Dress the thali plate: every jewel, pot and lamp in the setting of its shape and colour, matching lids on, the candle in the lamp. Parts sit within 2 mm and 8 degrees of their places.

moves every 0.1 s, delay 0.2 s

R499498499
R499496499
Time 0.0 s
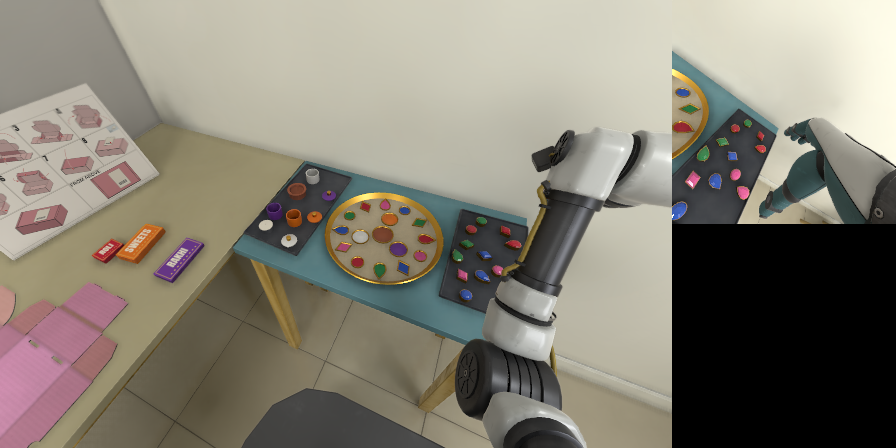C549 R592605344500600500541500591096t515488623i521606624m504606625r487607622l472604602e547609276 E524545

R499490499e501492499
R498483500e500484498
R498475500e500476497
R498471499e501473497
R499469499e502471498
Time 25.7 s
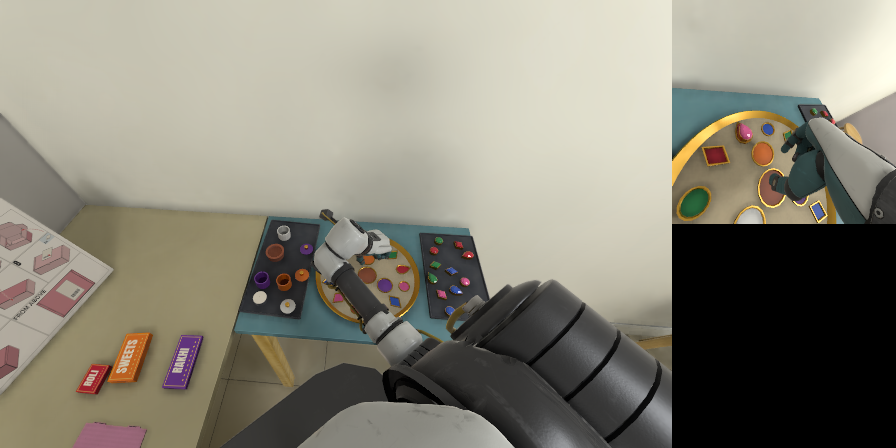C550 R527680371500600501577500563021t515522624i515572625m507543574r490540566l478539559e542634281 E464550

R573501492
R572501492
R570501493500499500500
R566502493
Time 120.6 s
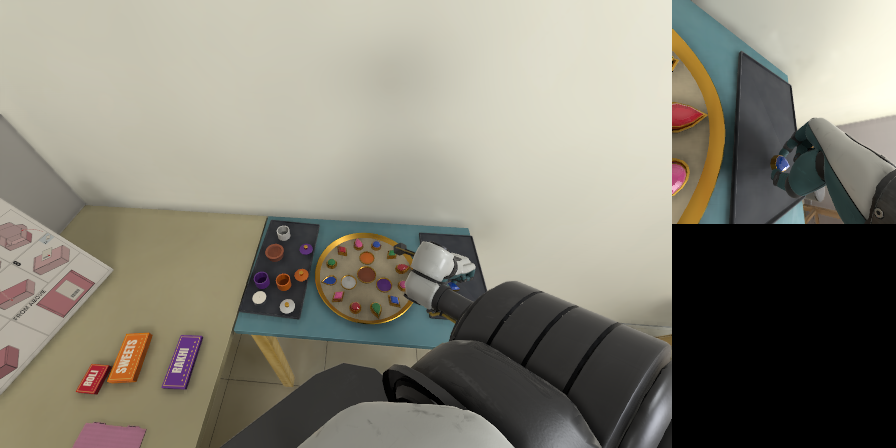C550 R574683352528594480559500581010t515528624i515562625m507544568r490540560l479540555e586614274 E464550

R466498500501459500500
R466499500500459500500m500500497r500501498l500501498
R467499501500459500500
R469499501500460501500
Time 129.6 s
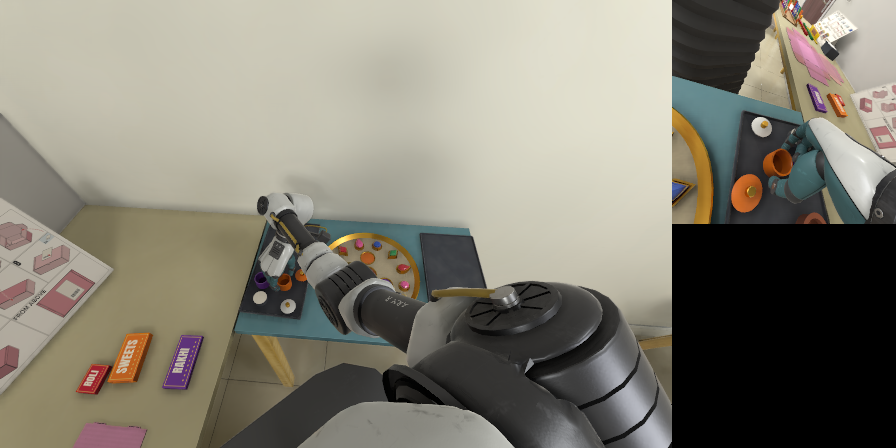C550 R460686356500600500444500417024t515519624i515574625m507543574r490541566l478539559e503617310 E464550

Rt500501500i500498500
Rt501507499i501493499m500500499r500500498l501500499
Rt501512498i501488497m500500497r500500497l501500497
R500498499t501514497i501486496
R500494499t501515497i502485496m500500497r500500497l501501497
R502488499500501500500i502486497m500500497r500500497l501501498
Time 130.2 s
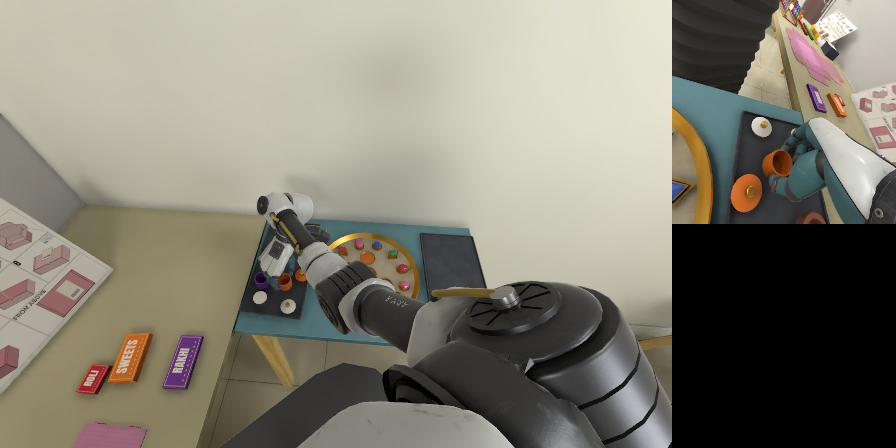C550 R460686356500600500444500417021t515521624i515570625m507543572r490540564l479539557e503617310 E464550

R508483502500503500500t501515497m500500497l501501498
R517480505500506500500m500500497r500500497l500500498
R531482511500512500500
R546488515500517499500m500500497r500501497l500500498
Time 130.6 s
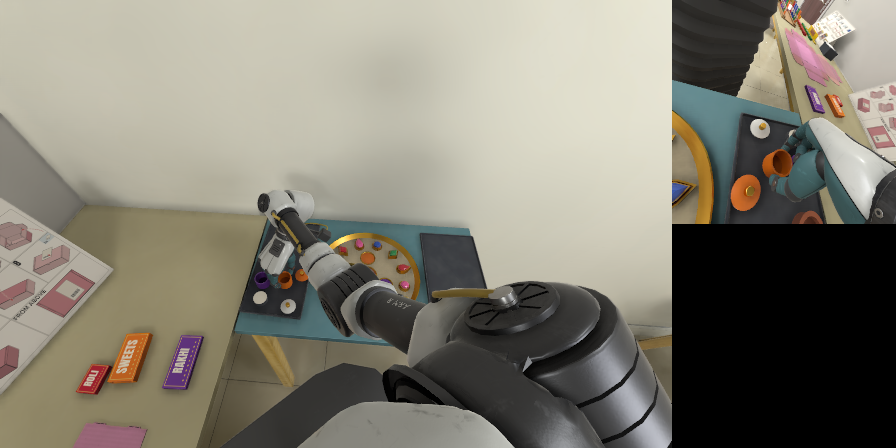C550 R462682356500600500442500418021t515521624i515570625m507543568r490540561l479540555e507619309 E464550

R559494520500522500500
R565497523500524500500
R569498525500525500500m500501498r500501498l500501499
R568500525500526500500
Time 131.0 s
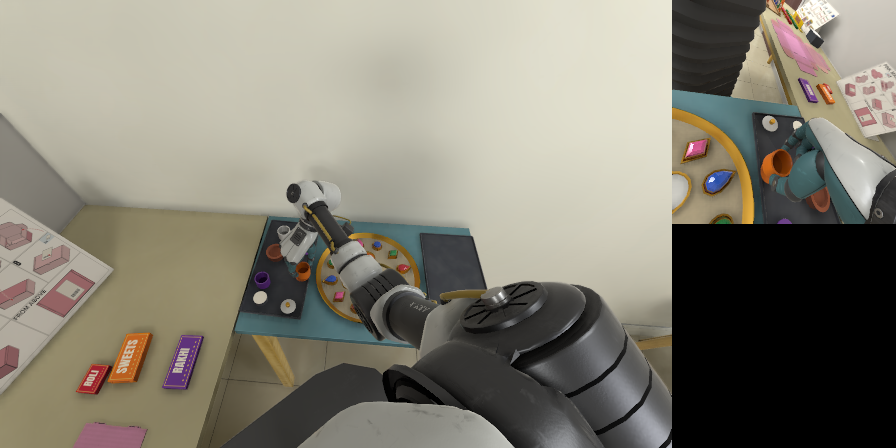C550 R479678363500600500425500434020t515521624i515570625m507543565r490541558l479540552e528623309 E464550

R568503524500526500500
R564506522500524500500
R555508519500520500500m500501499r500501499l500501499
R543509515501516500500
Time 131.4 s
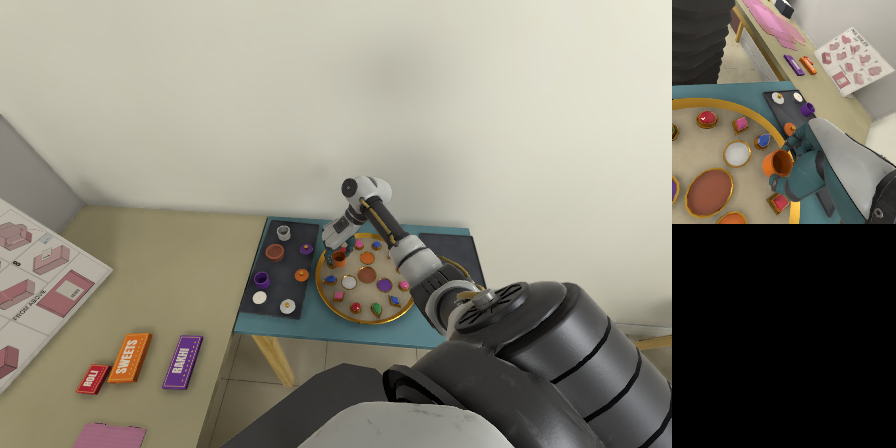C550 R505679373500600500407500462021t515521624i515570625m507544563r490542557l478541552e552619311 E464550

R525507509501510500500
R513505504501506500500
R503501501500502500500
hold
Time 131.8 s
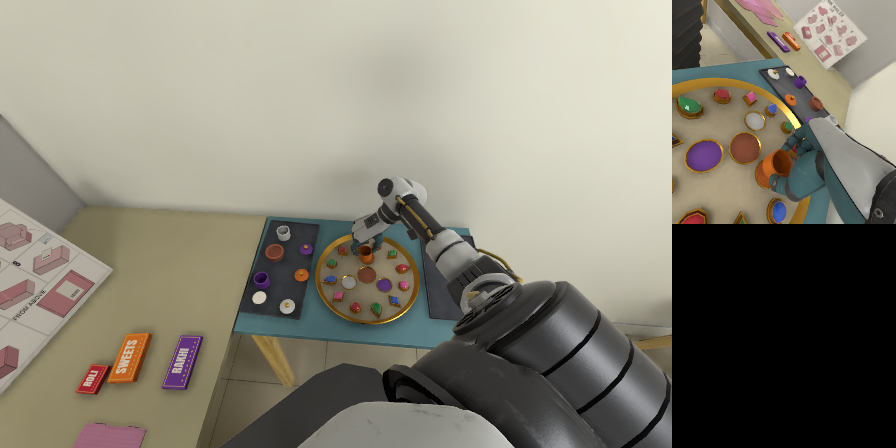C550 R519683378500600500402500481021t515521624i515570625m507545563r490543556l478542551e560615311 E464550

hold
hold
R500499499
R500501499
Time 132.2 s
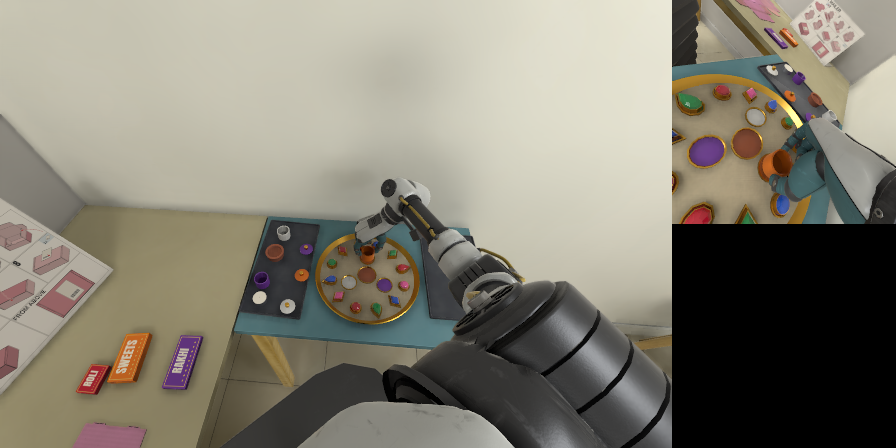C550 R520683378500600500402500482021t515521624i515570625m507545563r490543556l478542551e560615311 E464550

R499503499
R499504499501499500500
R499504499
R499503499
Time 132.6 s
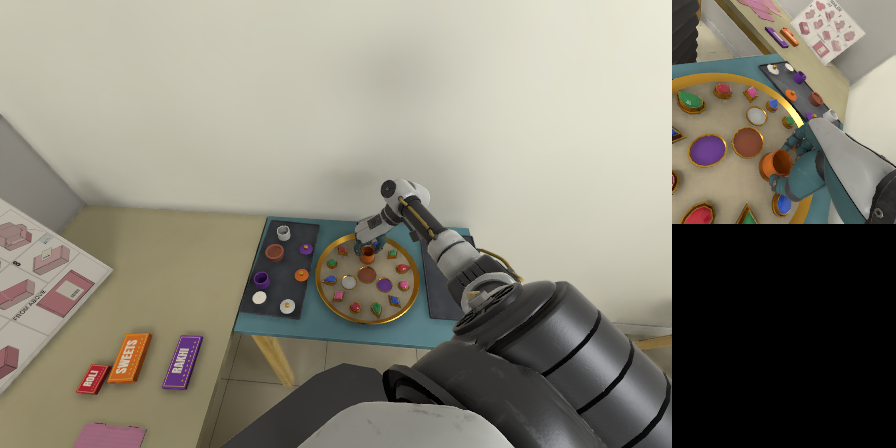C550 R520684379500600500402500481021t515521624i515570625m507545563r490543556l478542551e559615311 E464550

R499502498
R500501498
hold
hold
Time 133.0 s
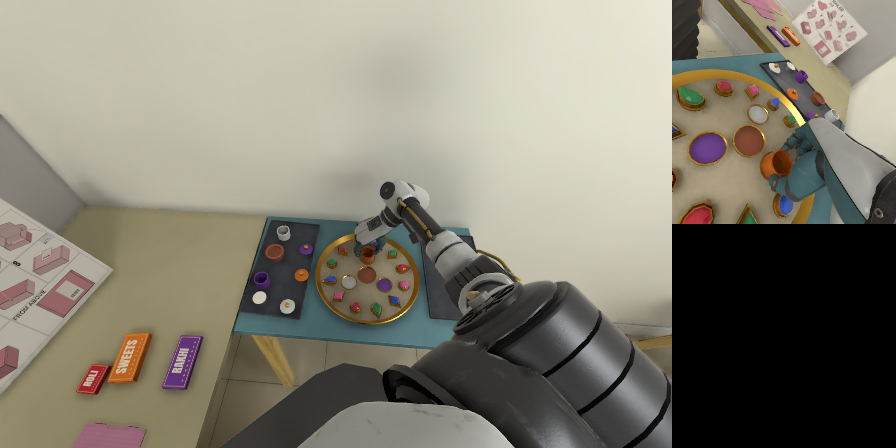C550 R520686379500600501402500481021t515521624i515570625m507545563r490543556l478542551e558616311 E464550

R499499499t500511498i501489498
Rt500504499i500496499
R499498499t500499500i500501500
Rt500497500i500503500
R500494499t500495500i500505500
R500490499t500493500i500509500m500499505r500500503l500498504
R499485499t500495500i500507500m500498507r500499504l500499503
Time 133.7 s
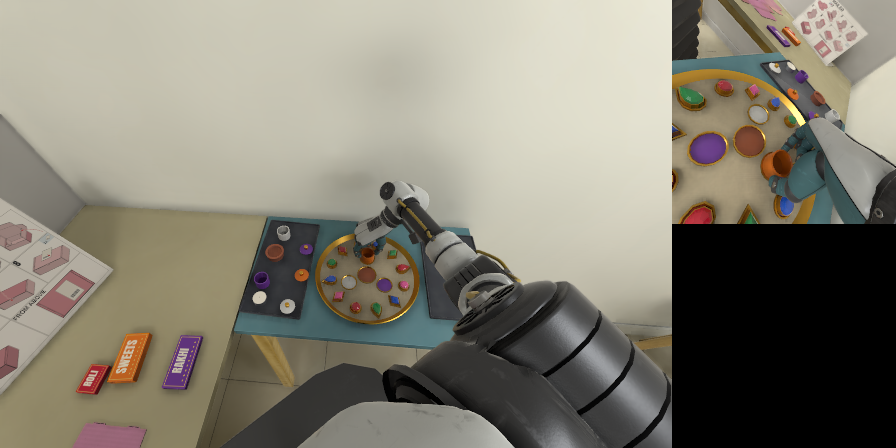C550 R520686378500600500402500481025t515518624i515572625m507545563r490543556l478542551e558616311 E464550

R495482500500501500500t500498500m500499508r500498507l501498506
R487485503502503500500i500501500m500500506r500499504
R476491507504506500500m500500505r499501503l500500503
R458496511506510501500r500500502l500500502
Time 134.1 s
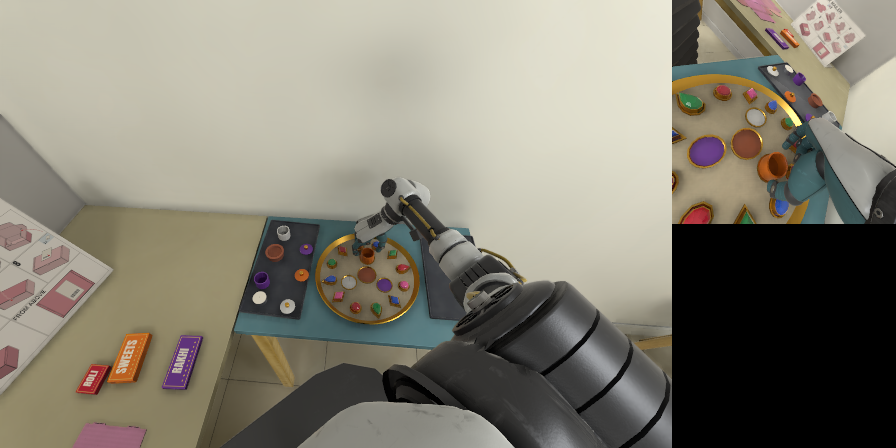C550 R519681379500600501402500482033t515513624i515580625m507544570r490541561l478540556e561615311 E464550

R444498516508513501500r500500502l500500502
R434498518509515501500l501499502
R429498520511516500500r500499501
R427498521511516499500r500499501
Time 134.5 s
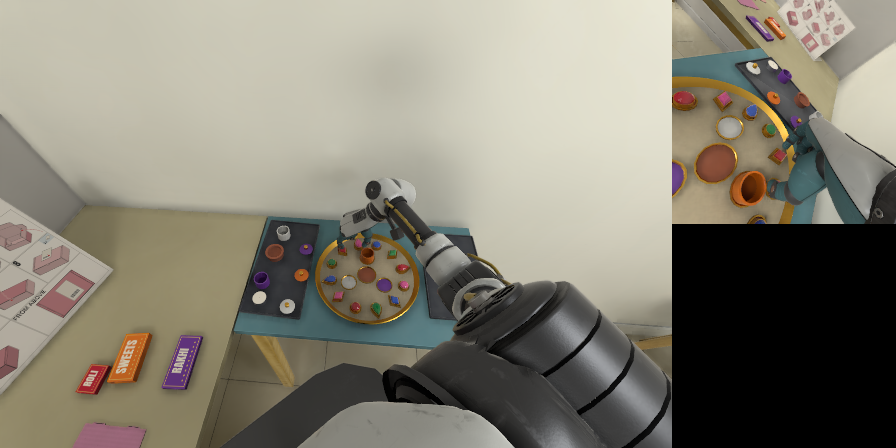C550 R503680384500600508400500495033t515513624i515580625m507543574r490541564l478540559e549621309 E464550

R426499521512516499500r500499501
R428499520511516498500
R432500519511516498500
R441500517509514498500
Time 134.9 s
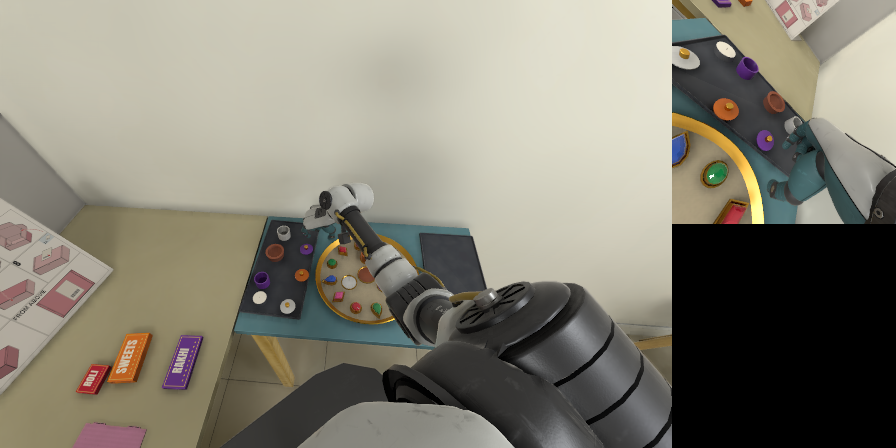C550 R477680392503598521401500515033t515513624i515580625m507543574r490540565l479539559e524624307 E464550

R454501513508510498500
R471500507505506498500
R485500503503503499500
R495499500
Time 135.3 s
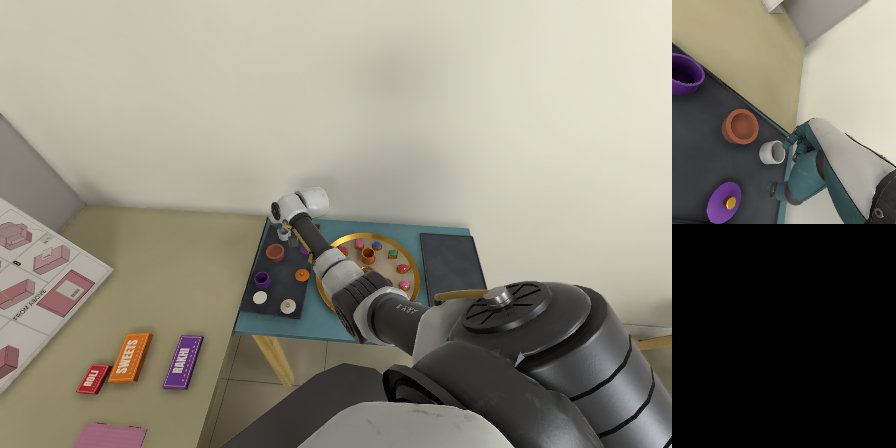C550 R457680399510595530405500531033t515513624i515580625m507543574r490540566l479539559e506620307 E464550

hold
hold
hold
R500501498501500499500
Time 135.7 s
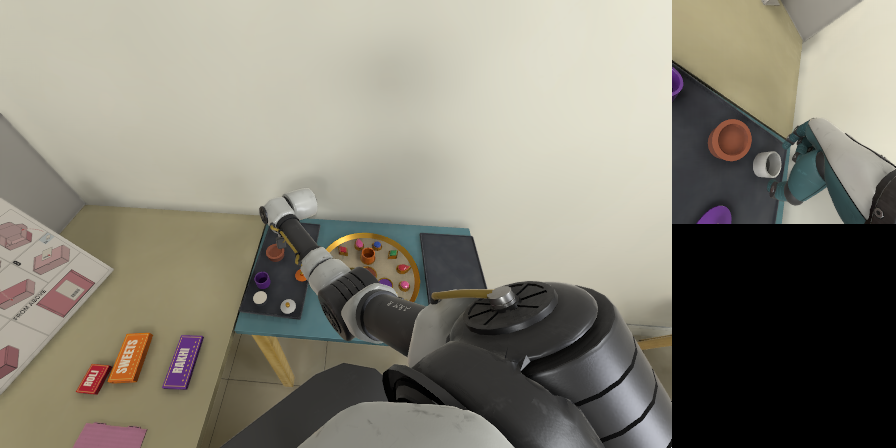C550 R454681400511594531406500533033t515513624i515580625m507543574r490540566l479539559e504619308 E464550

R501504498
R501507498
R501508499
R500508499
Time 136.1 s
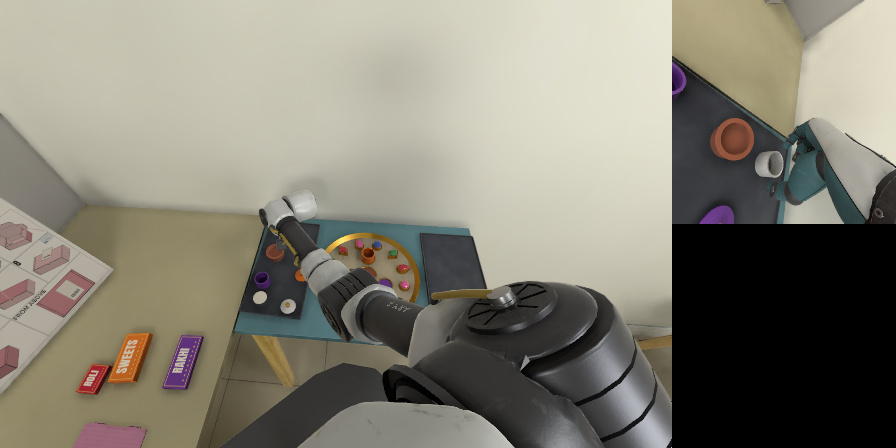C550 R454682399512594532406501533033t515513624i515580625m507543574r490540566l479539559e504619307 E464550

R500506499
R500503499
hold
hold
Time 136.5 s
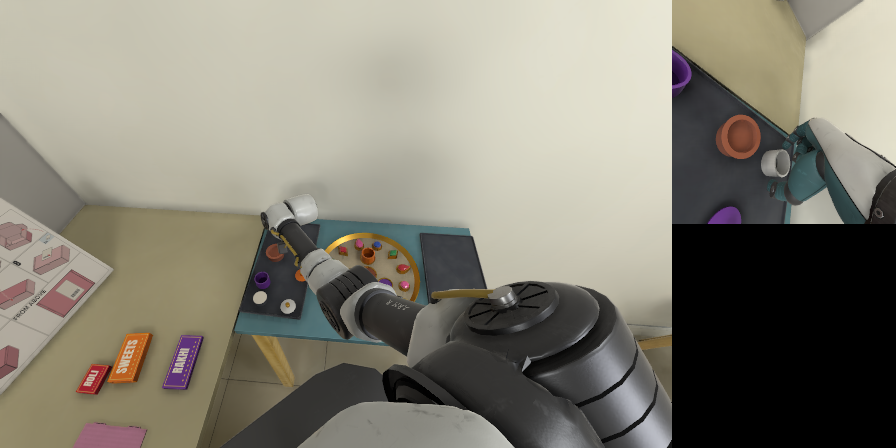C550 R454686399512594532406501533033t515513624i515580625m507543574r490540566l479539559e503618308 E464550

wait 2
R500498498t500505500i500495500
R500499498
Rt500505500i500495500
Rt500504500i500495500
Rt500504500i500495500
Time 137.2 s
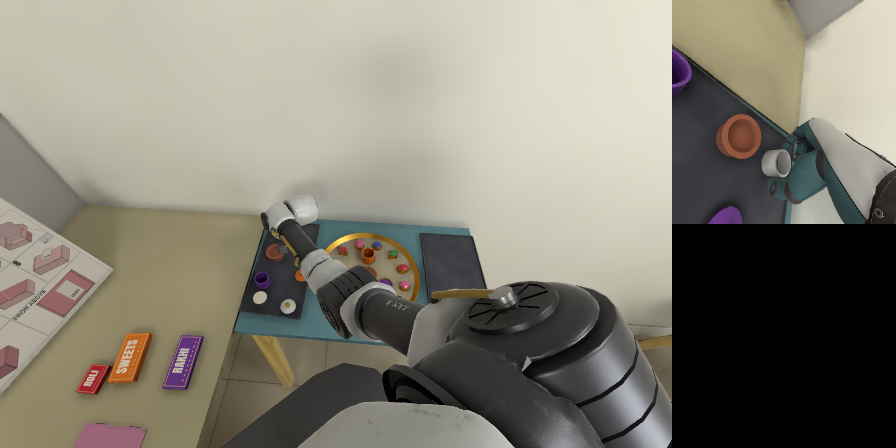C550 R455686399512594532406500533027t515517624i515576625m507543574r490540566l479539559e503619308 E464550

Ri500495500
Rt500499500i500499500
Rt500505499i501494499m500500499
Rt501511498i502489498m500500497r500500497l500500498
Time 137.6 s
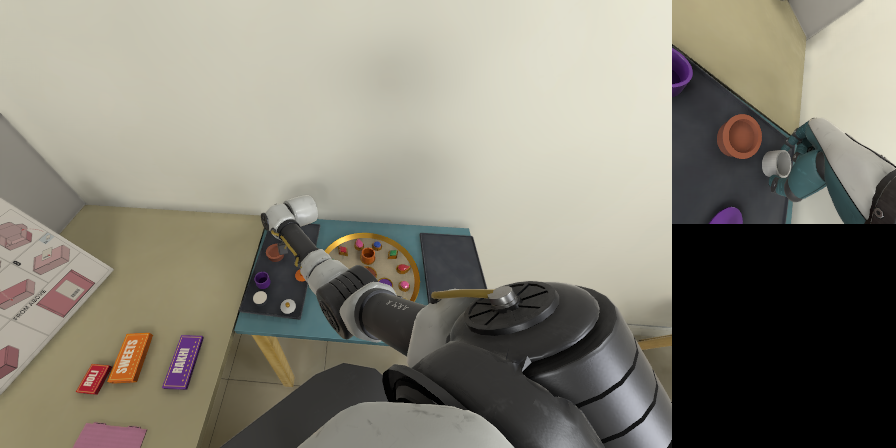C550 R454686399512594532406500533023t515519624i515572626m507543574r490540566l479539559e503618308 E464550

R500497498t501515497i502486496l501500497
R500493498i501487497m500500497r500500497
R502489497501501500500t501515497i501486497m500500497r500500497l501501497
R506483493m500500497r500500497
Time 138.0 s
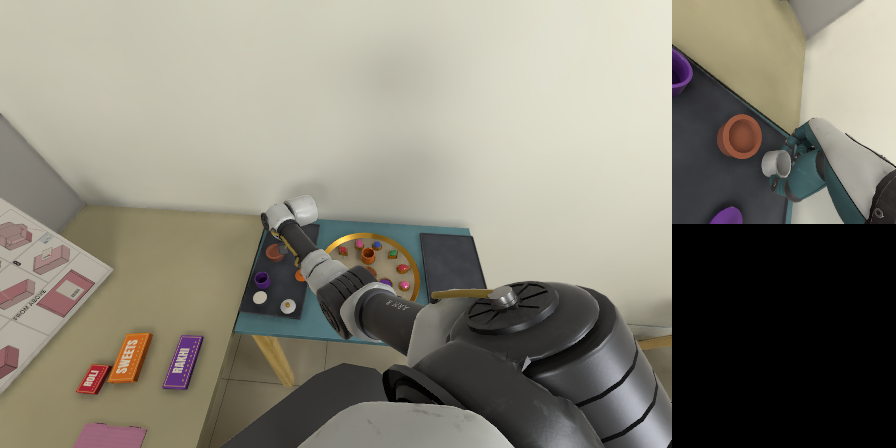C550 R455685399512594532406501533021t515521624i516570625m507544571r490540563l479539557e504619308 E464550

R513481487500502500500m500500497l500500498
R524481480500503501500m500500497r500500497l500500498
R534486472500505500500
R543492464500506500500m500500497r500501497l500501498
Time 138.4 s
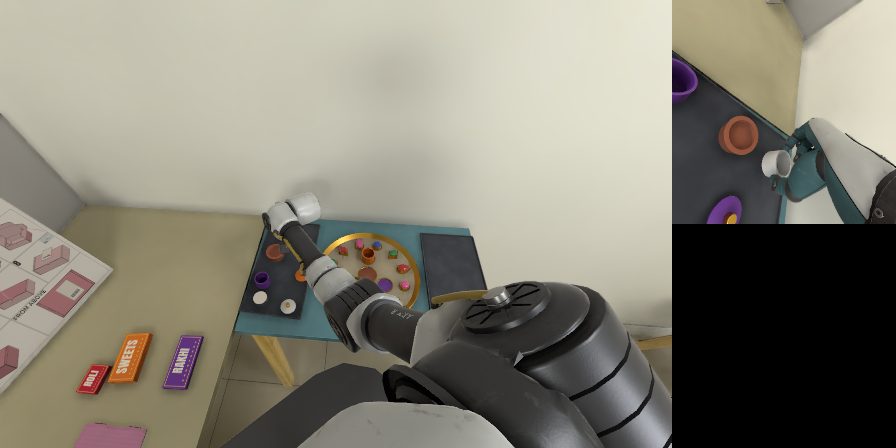C550 R459679396512594532406500535021t515521624i515570625m507544567r490540560l479539554e509624302 E464550

R548496459500507500500
R552498456500508500500
R553499455500508500500m500501498r499501499l500501499
R554500454500508500500
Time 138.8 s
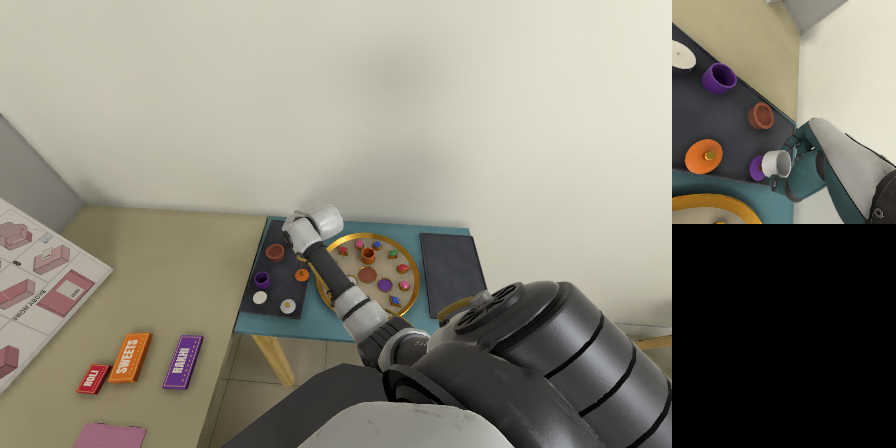C550 R477678381515594532410499543021t515521624i515570625m507544564r491541557l479540552e526633286 E464550

R553501455500508499500
R548504459500508499500t502515497r500502499l500501499
R541507464499506500500
R529509474499504500500
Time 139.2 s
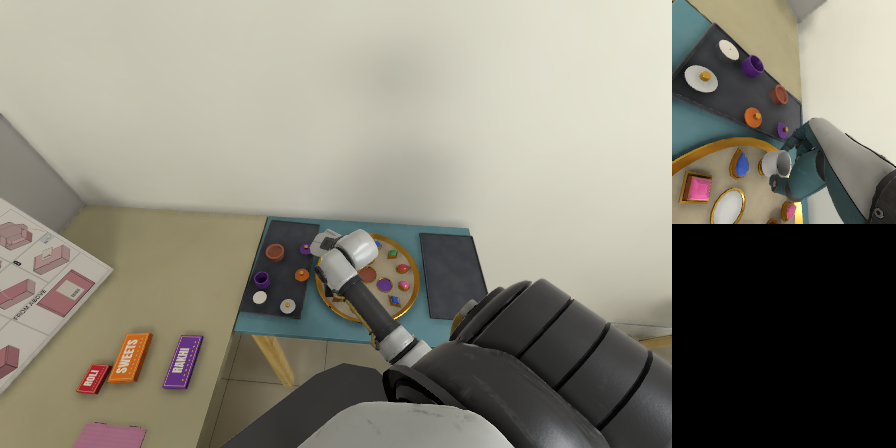C550 R496678365518594530415499553021t515521624i515570625m507545563r490542556l478542551e546635270 E464550

R518509484500503500500
R508508493500502499500
R503506497
R499502500
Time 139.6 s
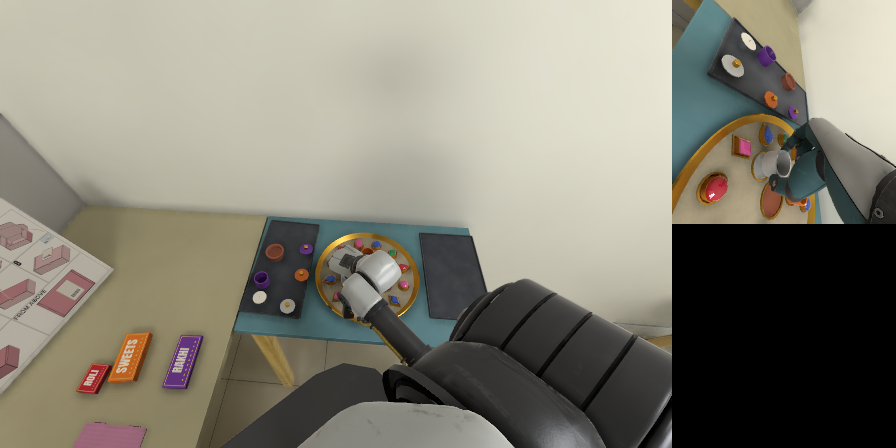C550 R505682357519594529418499557021t515521624i515570625m507545563r490543556l478542551e555633262 E464550

hold
hold
hold
hold
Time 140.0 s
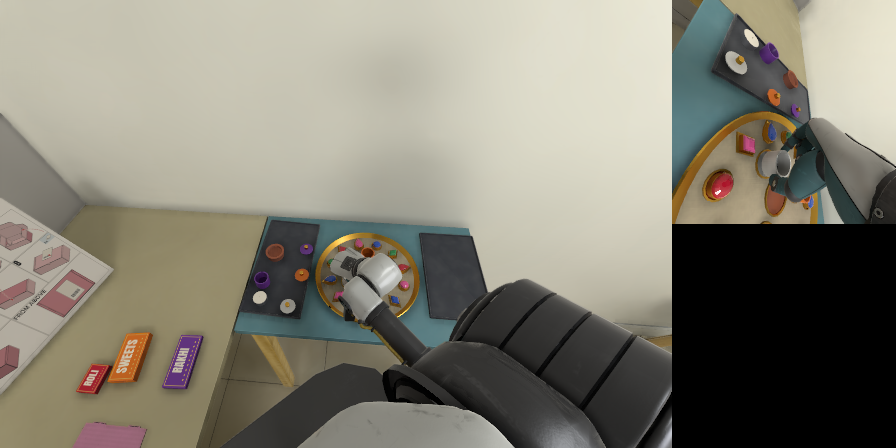C550 R505683357520594529418500557021t515521624i515570625m507545563r490543556l478542551e555633262 E464550

hold
hold
R498499501
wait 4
R500501500
R500503501
R500505501
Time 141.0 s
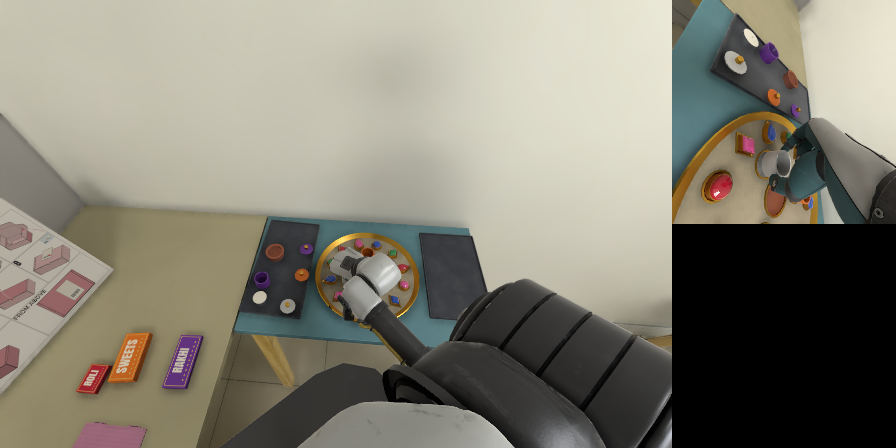C550 R505683358520594529418500557021t515521624i515570625m507545563r490543556l478542551e555633263 E464550

R499505501
R499505500
R499504499
R499502499
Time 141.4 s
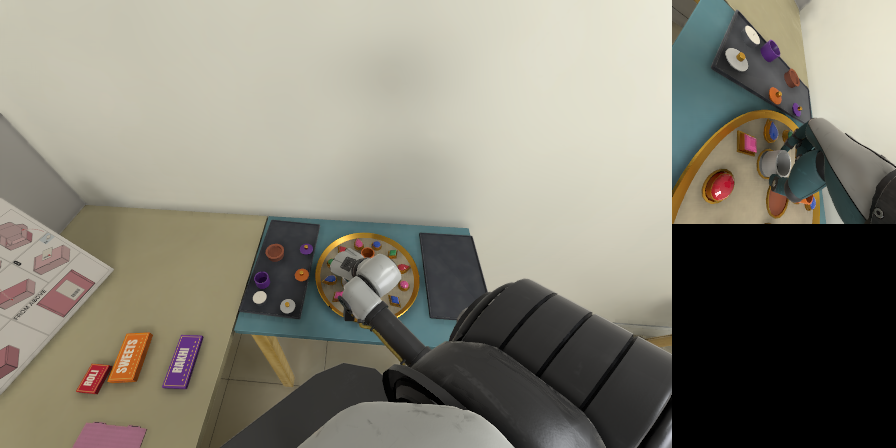C550 R506685358520594529418500557021t515521624i515570625m507545563r490543556l478542551e554633263 E464550

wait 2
Rt500508499i501492499
R499500501t500501500i500499500
Rt500498500i500502500
R499499501t500496500i500504500
R499495500t500491500i500511500m500499502r500499502l500499501
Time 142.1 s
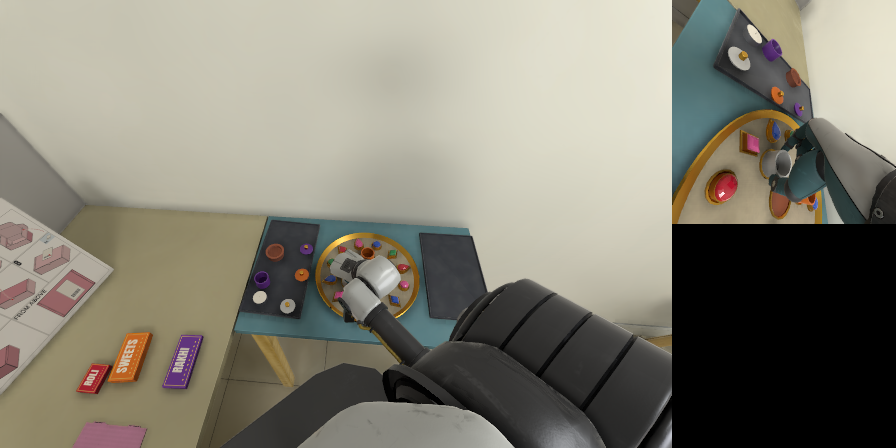C550 R505686358520594529418500557023t516520624i515571626m507545563r490543556l478542551e554633263 E464550

R499490500t500484500i500517500m500499506r500498504l500498504
R498485500499500500500t499489500i500513500m500499508r500497505l501498506
R495483502499500501500m500499507r500499506l501499503
R484486507498499502500m499500505l500500502
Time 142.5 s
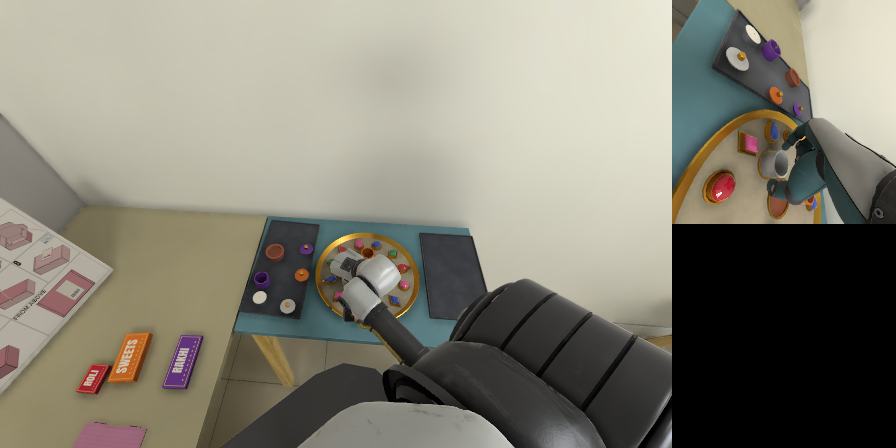C550 R505684358519594529418500557041t516508624i515585626m507543567r490542558l478541553e555633263 E464550

R471492512496499503500t500501500m499500503r500501503l500500502
R454497520493500504500m500501502r500500502
R441498527491500506500r500500502
R431498531489500507500l500500501
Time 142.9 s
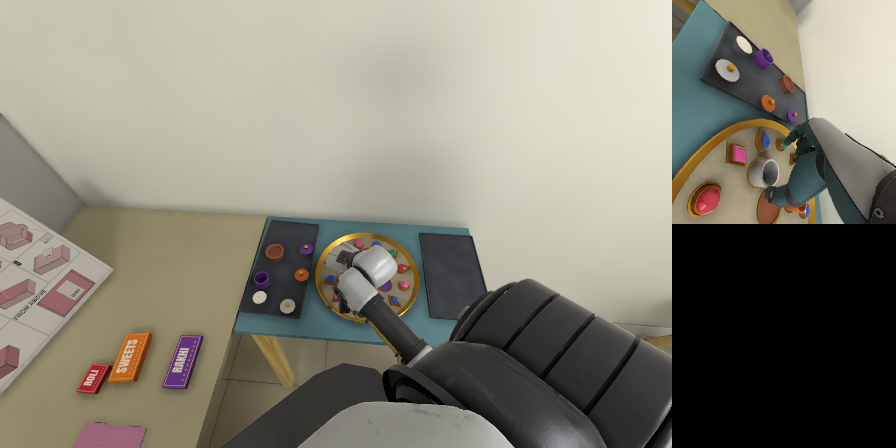C550 R498680361517595525417500556045t515505624i515588626m506543573r490541564l478540557e546635269 E464550

R428498532489500507500r500499501l500500501
R428498532489500507500r500499501
R432498531490500507500
R442499526492500507500l501499501
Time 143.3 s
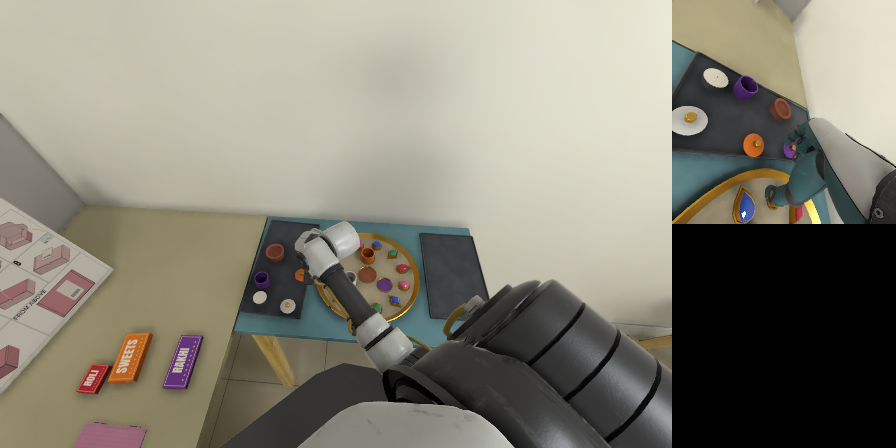C550 R473680372508599511417501556045t515506624i515588626m507544574r490540565l478540558e522633285 E464550

R454500520494500506500
R471501511496500504500
R485500506
hold
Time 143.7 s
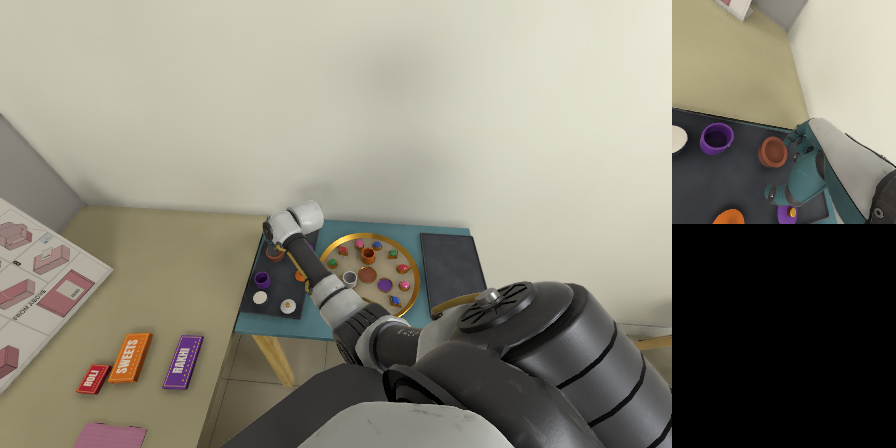C550 R452681381501600500417500556045t515506624i515588626m507544574r490540566l479539559e507625298 E464550

hold
R500498499
hold
hold
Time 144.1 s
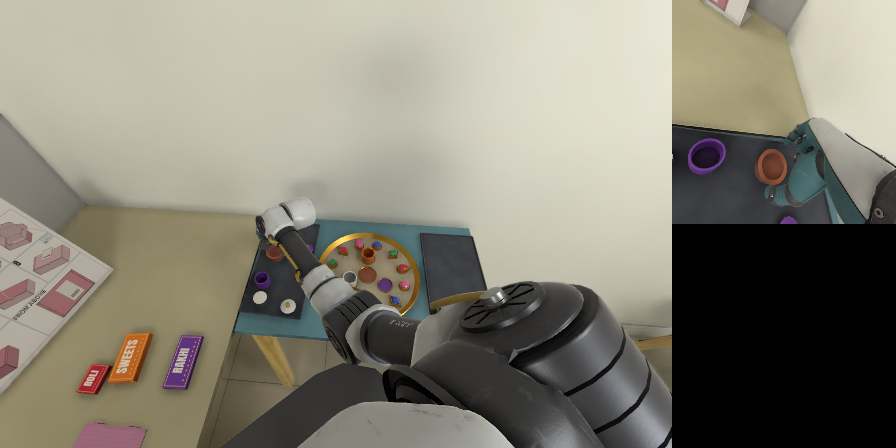C550 R450681382500600500417500556045t515506624i515588626m507544574r490540566l479539559e506625299 E464550

hold
R500498498
hold
R501498497
hold
R500498498
hold
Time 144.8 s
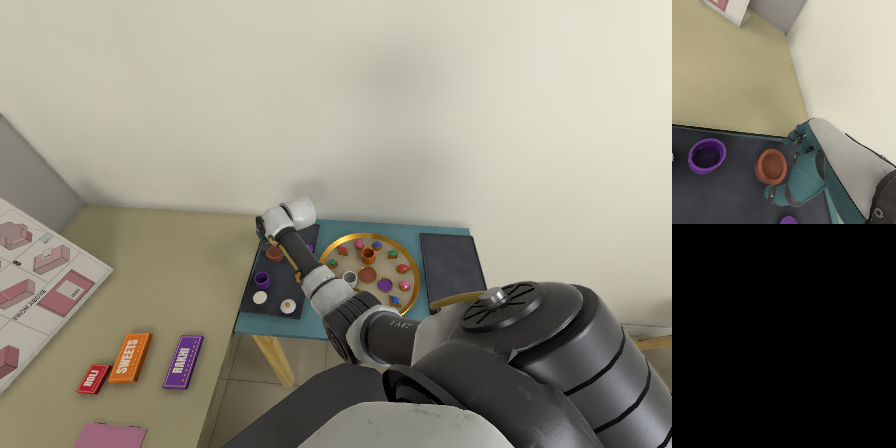C550 R450681382500600500417500556045t515506624i515588626m507544574r490540566l479539559e506625299 E464550

hold
R500502499
R500506499
R500511499
R499513499
R500512498
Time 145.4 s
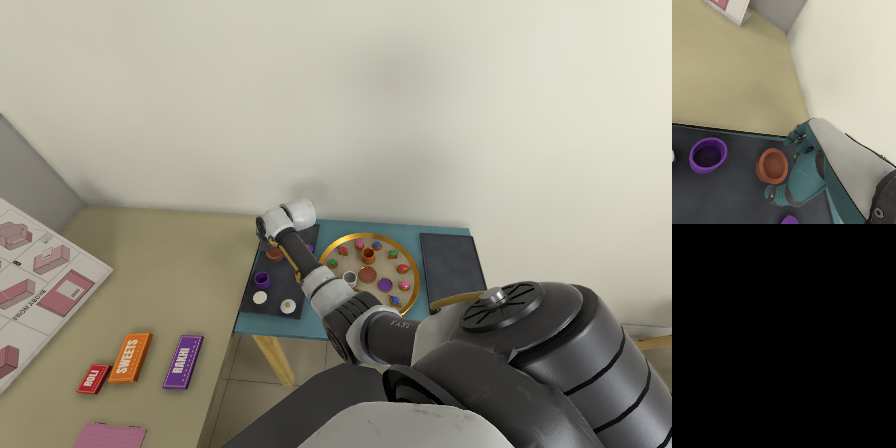C550 R450683382500600499417500556045t515506624i515588626m507544574r490540566l479539559e506625299 E464550

R500509498
R500504499
hold
hold
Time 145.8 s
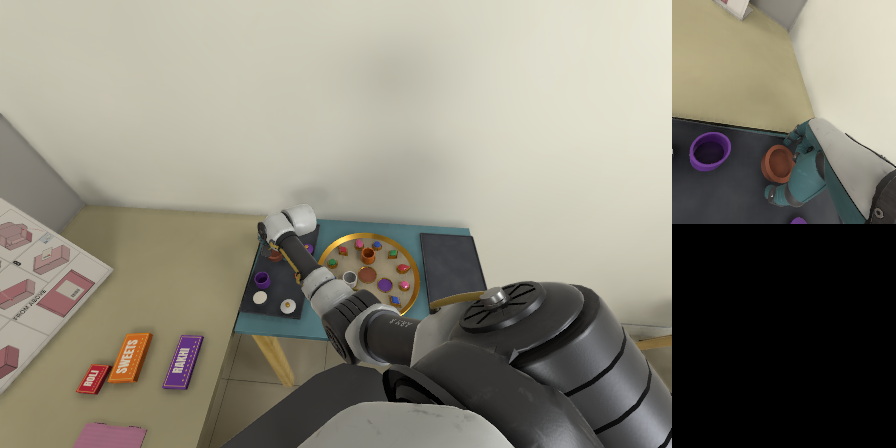C550 R450688381500600500417500556045t515506624i515588626m507544574r490540566l479539559e506624300 E464550

hold
R500499499t500505500i500496500
R499500498
hold
Rt500504500i500496500
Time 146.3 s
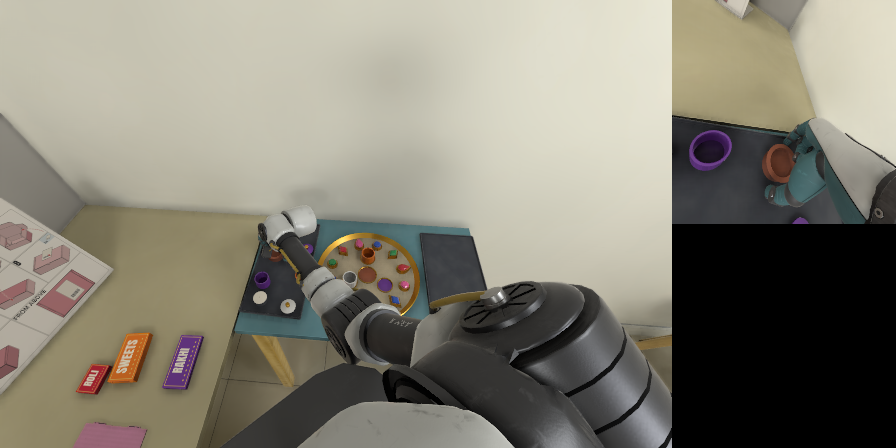C550 R450688381500600500417500556041t515508624i515586626m507544574r490540566l479539559e506624300 E464550

R500499499t500504500i500496500
Ri500496500
Rt500503500i500495500
Rt500503500i500495500
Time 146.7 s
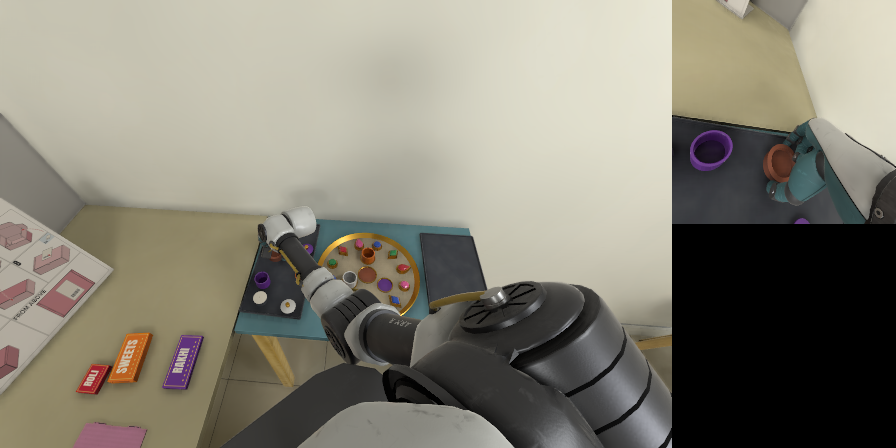C550 R450689381500600500417500556034t515513624i515581626m507544574r490540566l479539559e505624300 E464550

Rt500504500i500495500
Rt500499500i500498500
Rt501506499i501493499m500500499r500500499l500500499
R500497499t501513498i502486497m500500497r500500497l500500497
R501494499t501518497i502483496l501500497
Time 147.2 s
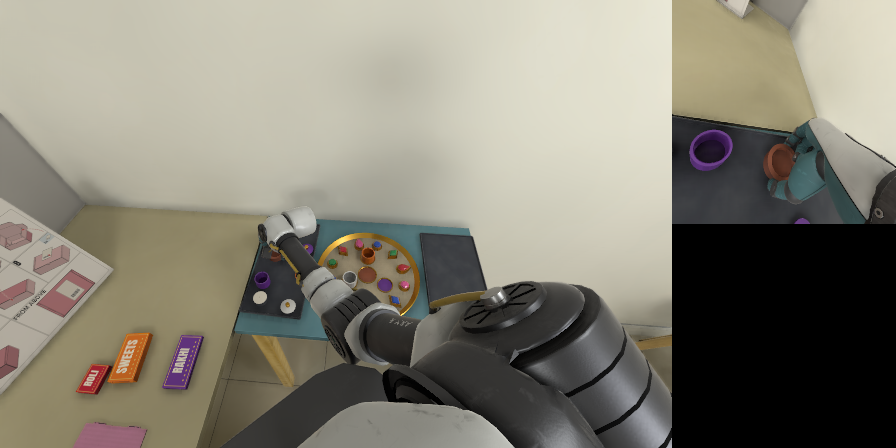C550 R450689381500600500417500556031t515514624i515577626m507544574r490540566l479539559e505624300 E464550

R504489498m500500497r500500497
R513485495t501518497i501483497m500500497r500500497l501501498
R524483492m500500497l500500498
R542485488i502483497m500500497r500500497l500500498
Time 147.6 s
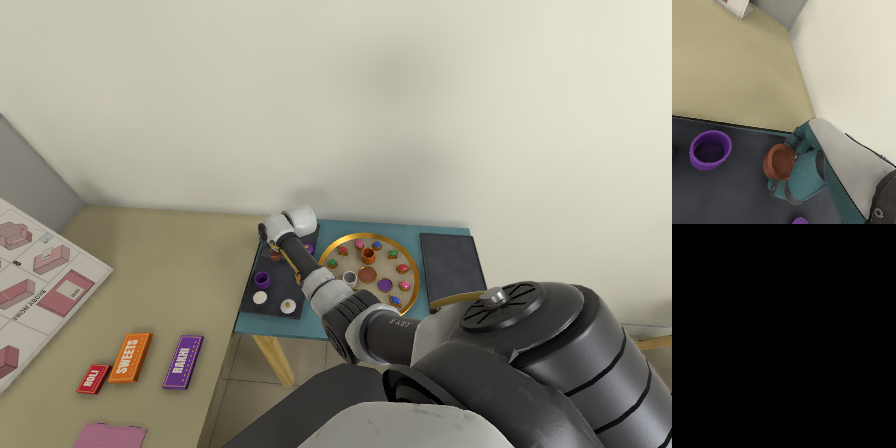C550 R451686381500600500417500556028t515516624i515575625m507544570r490540563l479539556e507625299 E464550

R555487486m500500497r500500497l500500498
R566490483500501499500
R570491482m500500497r500501498l500501498
R571492480
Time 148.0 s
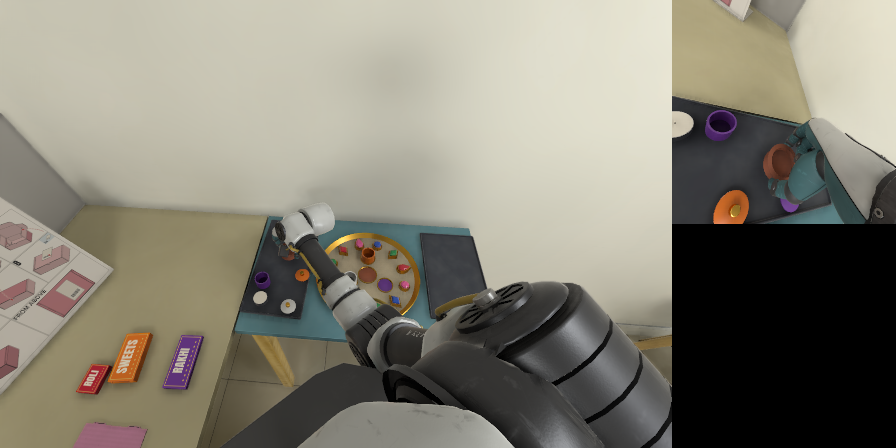C550 R467682377500600500417500556028t515516624i515575625m507544566r491540559l479539554e525631292 E464550

R571492481
R571493481m500501498r499501499l500501499
R568493482
R560497483
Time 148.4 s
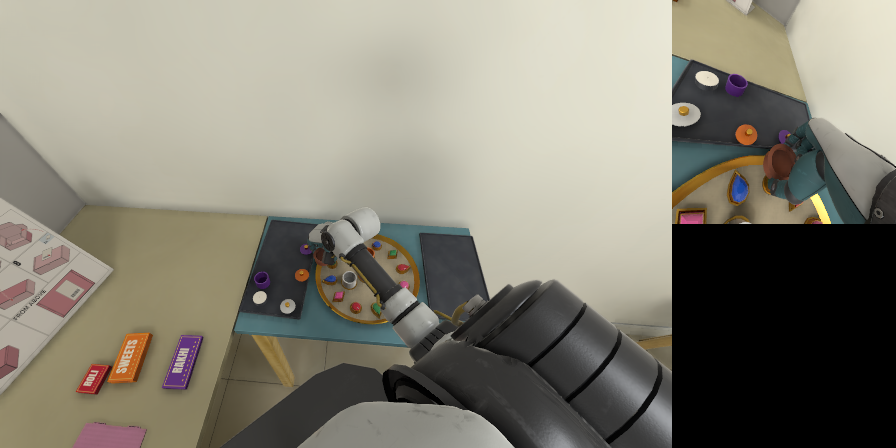C550 R494679371500600500418500557028t515516624i515575625m507544564r491540558l479540552e556629287 E464550

R549501486t502518497r500501499l500501499
R533507491
R519511495
R507514498r500502499
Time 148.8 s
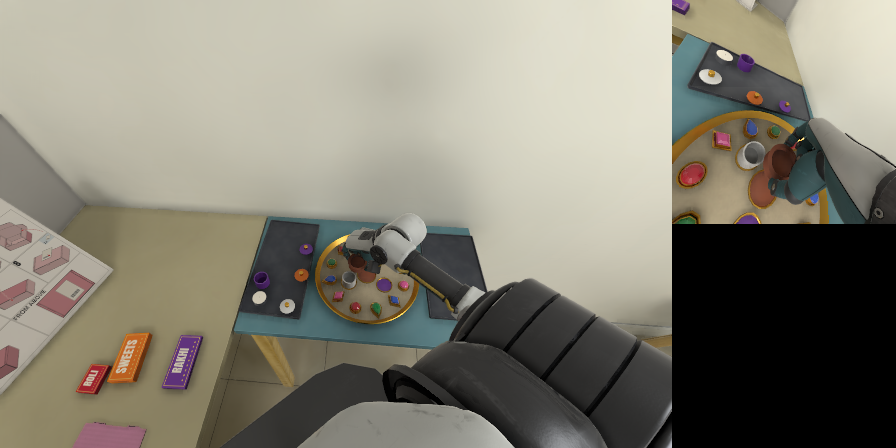C550 R515679365500600500418500557028t515516624i515575625m507545563r490541557l478542551e580616286 E464550

R502514500
R499510500
R498507500
hold
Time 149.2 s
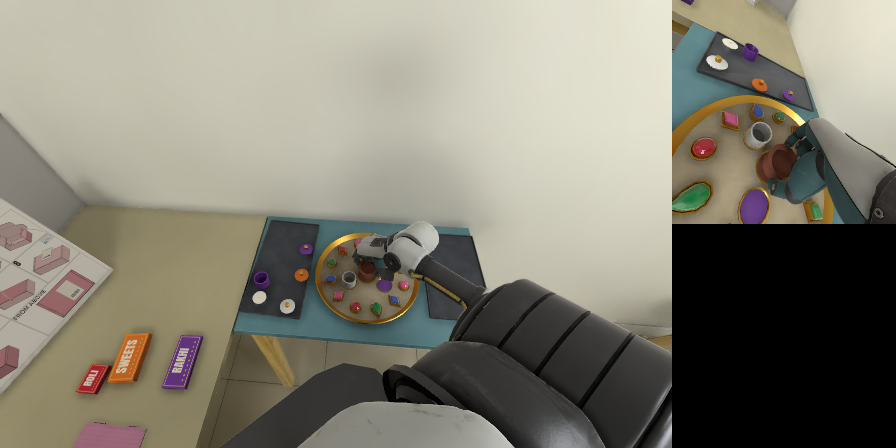C550 R519684364500600500418500557028t515516624i515575625m507545563r490543556l478542551e579617285 E464550

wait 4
R499499500
hold
hold
R499500500
R499502500
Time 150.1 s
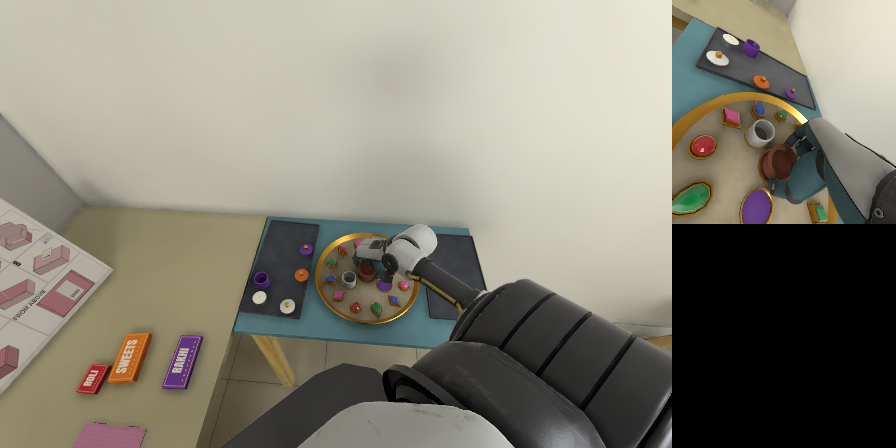C550 R519686364500600500418500557028t515516624i515575625m507545563r490543556l478542551e578618285 E464550

R499504500500499500500
R499505500
R499504500
R499504500
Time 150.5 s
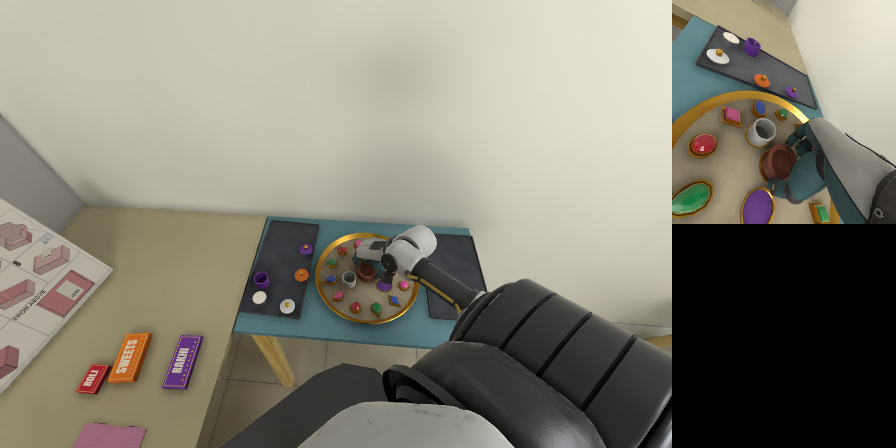C550 R519687364500600500417500556028t515516624i515575625m507545563r490543556l478542551e577619285 E464550

R499502499
hold
hold
hold
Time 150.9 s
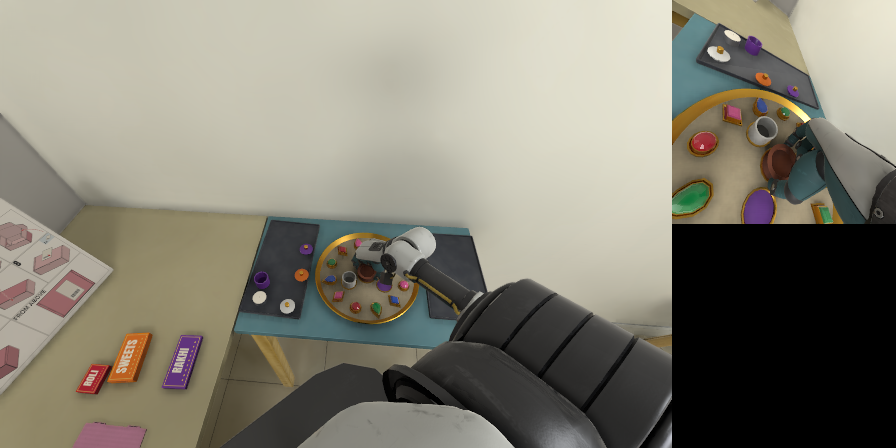C550 R519689364500600500417500556028t515516624i515575625m507545563r490543556l478542551e576620284 E464550

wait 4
R499499500t501514498i501487498
Rt500505500i500496500
R499498500t500499500i500501500
Rt500497500i500503500
Rt500495500i500505500
Rt500489500i500512500m500499505r500498504l500498504
R499494500t500488500i500509500m500499506r500499503l500499503
